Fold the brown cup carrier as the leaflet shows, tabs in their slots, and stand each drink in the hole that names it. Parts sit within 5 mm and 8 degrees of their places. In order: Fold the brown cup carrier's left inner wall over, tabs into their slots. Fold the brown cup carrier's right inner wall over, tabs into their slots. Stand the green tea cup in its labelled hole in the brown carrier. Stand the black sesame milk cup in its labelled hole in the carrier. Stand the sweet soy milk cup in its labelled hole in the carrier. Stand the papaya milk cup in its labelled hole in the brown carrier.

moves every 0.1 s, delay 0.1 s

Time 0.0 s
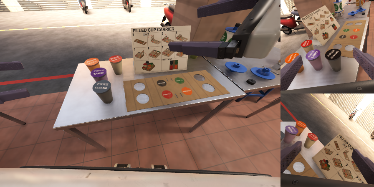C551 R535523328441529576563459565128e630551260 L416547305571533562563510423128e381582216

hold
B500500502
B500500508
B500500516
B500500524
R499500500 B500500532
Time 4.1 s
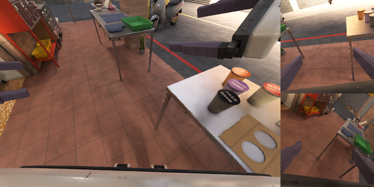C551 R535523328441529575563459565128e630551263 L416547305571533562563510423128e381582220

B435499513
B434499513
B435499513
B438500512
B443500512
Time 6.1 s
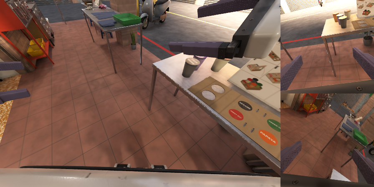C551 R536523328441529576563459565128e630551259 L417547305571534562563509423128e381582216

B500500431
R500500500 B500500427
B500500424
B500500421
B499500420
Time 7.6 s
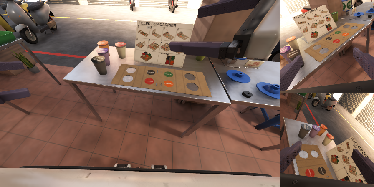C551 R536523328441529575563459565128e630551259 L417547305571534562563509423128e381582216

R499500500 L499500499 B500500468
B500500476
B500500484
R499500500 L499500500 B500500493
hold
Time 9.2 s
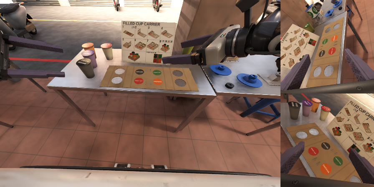C551 R537549344447548570572483567114e625560264 L435548327581541541518549415087e367554234

R501510506497501500500 L509503508503504504500
R502510506497501500500 L509503508503505504500
R501510506498501500500 L505503507503504504500e498480506
R501510506498502501500 L503504507503503503500e502506511
R500510505497502501500 L506504508504504503500e506521521
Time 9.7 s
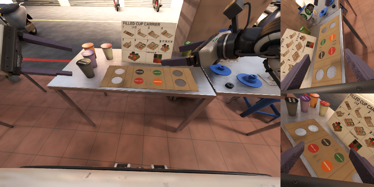C551 R538555348449552569575487565114e623561265 L439550332581545537507556417087e366545238

R500510506497501500500 L509504508503505504500e507521523
R501512508497501500497 L510505510504506506493e510521528
R503524515494503500500 L517513517507511511500e521529547
R504538523491505501500 L526523524510517516486e531527561
R505546529490507501500 L531532528511522520500e535514561
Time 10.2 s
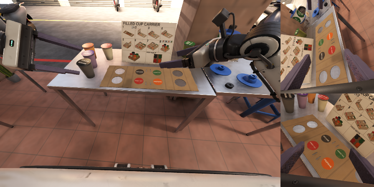C551 R539567355452558565578495562112e620565267 L448557340579555527480564426073e376559261

R506549532491507500496 L529540527512525522496
R507550533492507500500 L522546524512526523500
R507550534493507499500 L514551521511526524500
R507548535494507499500 L504552519509525525500
R508545534495506499500 L494552518508525525500
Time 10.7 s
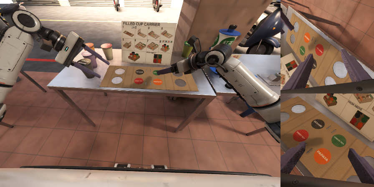C551 R542595374460569561585503552108e610572274 L458583352556583506424554464070e395559285

R506532524497504499500 L482549517507526525500
R503513511 L470544517507525526500
L463534516506523525500
L460524515504520522500
R500499500500501500500 L470513512502513515500
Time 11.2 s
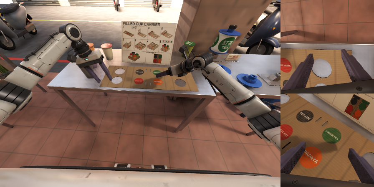C551 R544603380463571560587504549108e606573276 L445603361517599499402517506069e406554294

L487505505501505507500
hold
R500500500
hold
R500510501 L501509501
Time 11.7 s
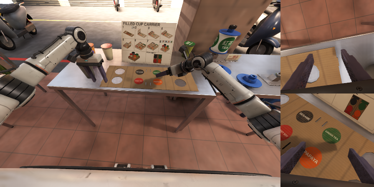C551 R544603380463571560587504548108e606573276 L439606363507600500401507514069e407553295

R500524501 L503523501501500500500
R500527501 L504526501
R500519501 L503517500
R499512500 L501509500
R499511499 L501507500
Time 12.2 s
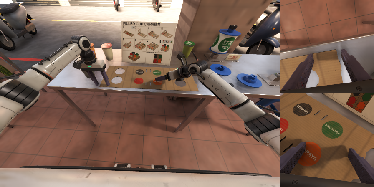C551 R544613381463571560587504548108e605577275 L440615363507600500401507514069e408558294

R500510499 L501506500
R500510499
R500510499498500500500
hold
hold
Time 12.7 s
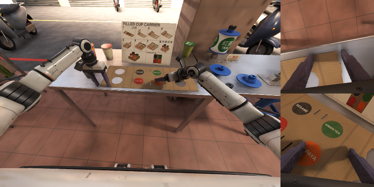C551 R544614381464569563587502548108e605578275 L441616364507600501401506514069e408558294

R500511498 L503502501
R500513498 L507501501
R500514497 L509501502500500499500
L508501502
L505501501502500499500
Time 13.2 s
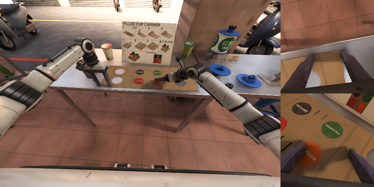C551 R544614382464569563587501549108e605578274 L443616364506600501401506514070e410558295

L504500501504500498500e489501494
L505499501507500497500
L505498501509500496500
L505497501510499494500
L505495501511498492500
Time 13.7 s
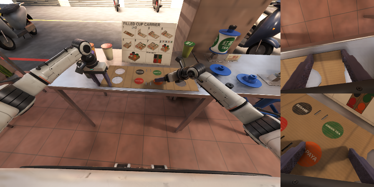C551 R544614382464569563587500549108e605578274 L443615364510598515401509513070e401561289

L505493502511497490500
L505491502512497488500
L505490502512496487500
L502488502512494487500
L502487502511494486500
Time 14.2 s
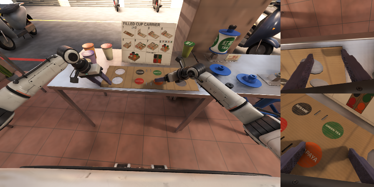C551 R544614382464569563587500549108e605578274 L445611364527590536404525510069e388565276

L502486502511494485500
L502485502511493484500
L502484502512493484495
L503483503512492484500
L503482505513491485487
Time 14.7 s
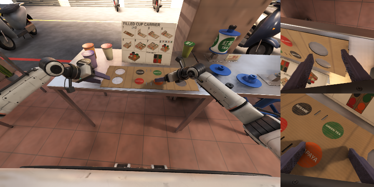C551 R544614382464569563587500549108e605578274 L446602365544568558414550506069e378567260

L504481506514490487500
L507480505514489490489
L511478505515488494500
L514477506517487497493
L514479507518486500500
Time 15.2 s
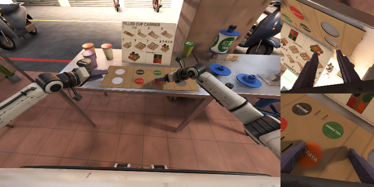C551 R544614382464569563587500549108e605578274 L450590367540540582424564506039e380576252

L513482507518486503493
L514485507518486504500
L514486506518486504495e556547493
L513486504518487505500e556539491
L513489503518488508496e556532487
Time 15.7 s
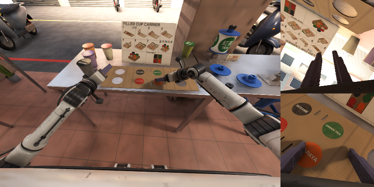C551 R544614382464569563587500549108e605578274 L458581369516510598419559507026e407603248

L513491502518489510500
L513491500518490510488
L514491499516492511500
L517491499512494513489
L521490499508496515500
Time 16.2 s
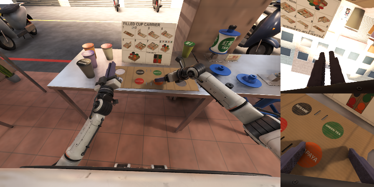C551 R544614382464569563587500549108e605578274 L467575369499478598408538507000e435612240

L525490499505498517500
L525491500502500517500
L524492500501500516500
L518495500501500512500
hold
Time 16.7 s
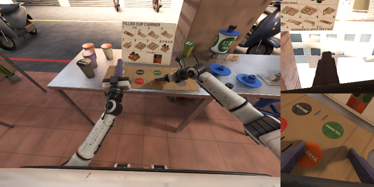C551 R544614382464569563587500549108e605578274 L479570368504473596401510507000e438612243

L502501501
hold
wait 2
L500501502
L500502503
hold
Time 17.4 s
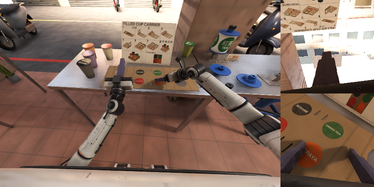C551 R544614382464569563587500549108e605578274 L480570368505473596401509507000e438612244

hold
L497501501499500498540
L480502501499499490540e494501495
L462504501498499481540
L461509502495501478540
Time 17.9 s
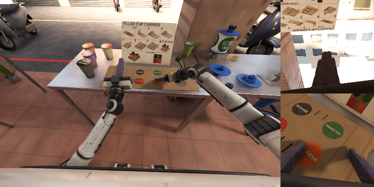C551 R544614382464569563587500549108e605578274 L473570368501474597402520506019e436612242

L468513503493503479540
L477513503488505484500e464493505
L484510503484507488500e446485515
L487511502481510490500e442479518
L488513501480511491500e442473516
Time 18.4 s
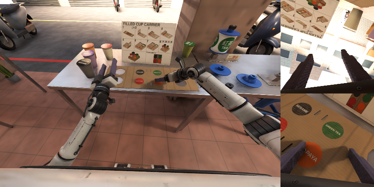C551 R544614382464569563587500549108e605578274 L459576369504495600415552506070e415607245

L487515499480513492500e438463514
L486518497480514494500
L485520496480515496500
L485521496479516497500
L486523496480515498500
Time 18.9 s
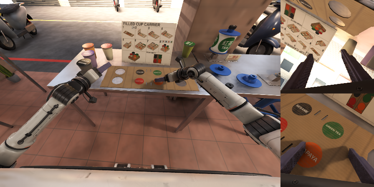C551 R544614382464569563587500549108e605578274 L451584368530529591422563506070e383581250

L486525495482514499500
L488525496483513503500
L492523496483512509500
L498522496483511513500
L500520497483511515500
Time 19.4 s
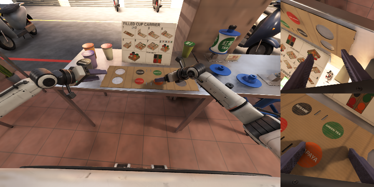C551 R544614382464569563587500549108e605578274 L444597365545559567418557504070e376564258

L499517498483510516500
L498514499482509516500
L498512499482508516500
L497511500482507516500
L496511500482507516500
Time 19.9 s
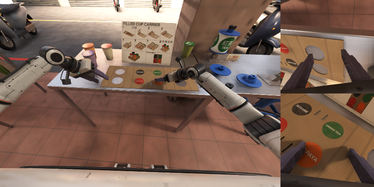C551 R544614382464569563587500549108e605578274 L443605364532588535406532505070e389562278

L496511499482508515500
L496512499483507515500e532483531
L498515500486506513500e532485528
L499516500490504509500
L501516500495502505500
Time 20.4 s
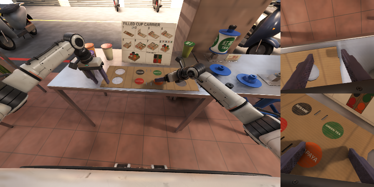C551 R544614382464569563587500549108e605578274 L441611363510599503401509512070e406555294

L501513501
L501511501
L501507501
L501504501
hold
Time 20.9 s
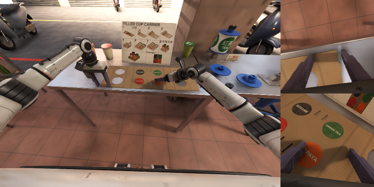C551 R544614382464569563587500549108e605578274 L442616363507600501401506513070e407556295

hold
L503501501500500497500
L505500501500500495500
L506500500499500496500
L506501500499500497500
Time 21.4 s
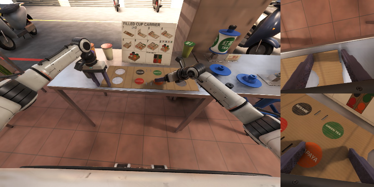C551 R544614382464569563587500549108e605578274 L443616363511599500401510513070e407557294

L506501501
L504501501
L503502501
hold
hold
L504501501
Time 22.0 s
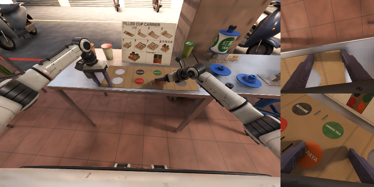C551 R544614382464569563587500549108e605578274 L444615363511599500401511513070e407557295

hold
L505500501503500498500
L505500501506500497500
L505499501508500496500
L506498501509499495500
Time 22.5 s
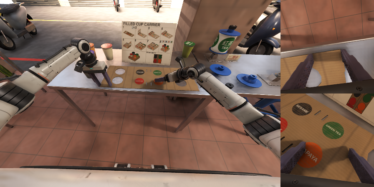C551 R544614382464569563587500549108e605578274 L444615363514599510402513512070e403558291

L506497501510498494500
L506496502512497493500
L506494502512496491500
L506491502512496490500
L505489502512495488500
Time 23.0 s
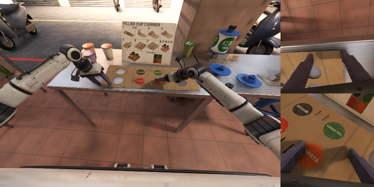C551 R544614382464569563587501549108e605578274 L445612363526591532403524509070e391563280

L506488502513495487500
L506486502513494486500
L506484502512494486500
L506483502512494485500e483499474
L506484502511494485500e485498475
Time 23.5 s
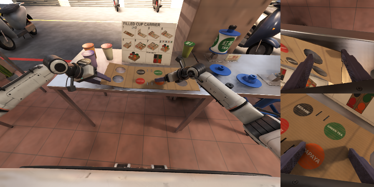C551 R544614382464569563587501549108e605578274 L447605364540574554410544505070e380564265

L505490501507496490500
L504496501
hold
hold
L505491504506496493494
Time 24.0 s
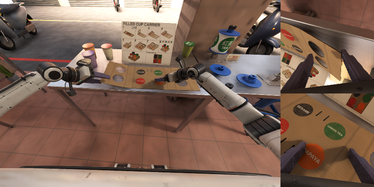C551 R544614382464569563587501549108e605578274 L447602364544566561415552504070e378564261

L506483506512492487486
R501514497 L508479505514490488500
L511478505515489491476
L515476506517488495500
L516475506518487497468
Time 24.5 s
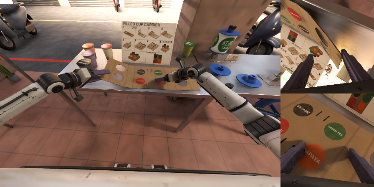C551 R544614382464568563587501549108e605578274 L451591366539542582423563504064e378571253

L516477506518486500500
L516482506518486502489
L516483507519486503500
L515484506519487504495
L514486503518488506500
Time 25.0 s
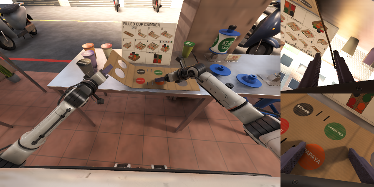C551 R544614382464568563587502548108e605578274 L459581369513508599419558506027e401598250

L514488501518489508495e550530488
L514490501518490510500e547524488
L515491500518491511489e544519488
L517491499515493512500
L521490498511495514488
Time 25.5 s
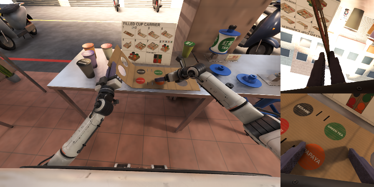C551 R544614382464569563587502548108e605578274 L467575369497479598408538506003e425610244

L524490499507498516500
L527489499503500516500
L526490499503500516500
L524492499503501515500
L514496500502501509500
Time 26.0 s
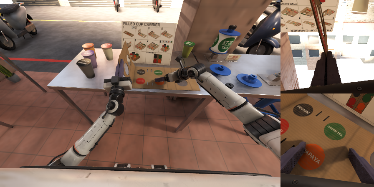C551 R544614382464569563587501549108e605578274 L480570368503475597401510505002e430610249

L505498500502501503500
hold
hold
L518498500502501512500
L534497499503501523500
L539499499503501526500e502495516
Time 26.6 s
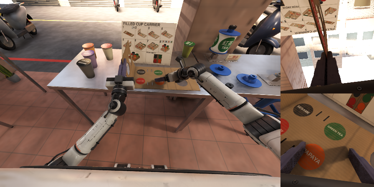C551 R544614382464569563587501549108e605578274 L488570367507475597400492505002e432609252

L536502499503501527500
L529505499503502527500
L522507500503502527500
L518508500503502528500
L517509500503502528500
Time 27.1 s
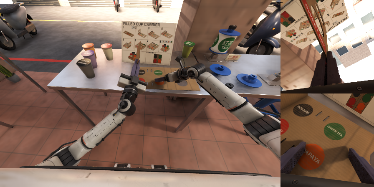C551 R544614382464569563587500549108e605578274 L502571367518478596414449504002e432606259

L516511500502502528500e485490515
L515513500502502528500e485489516
L514515500502502528500e486489515
L513517500502503528500
L512519500502503528500
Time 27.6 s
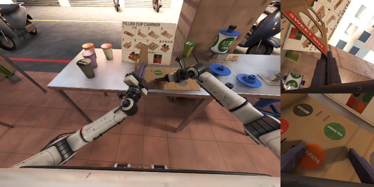C551 R544614382464569563587500549108e605578274 L511577366527488595455411502002e428601268

L511520500501502528500
L509521500501502528500
L507521500501502528500
L505520500501502528500
L504519500501502527500e492486515
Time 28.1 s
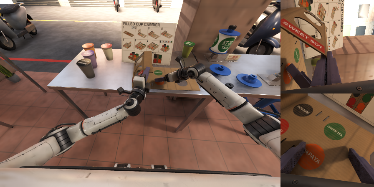C551 R544614382464569564587500549108e605578274 L517585366530501595505400499002e426596275

L503519500501502527500
L502519500500502528500
L501518500500502528500
L500518500500502528500
L500519500500502528500
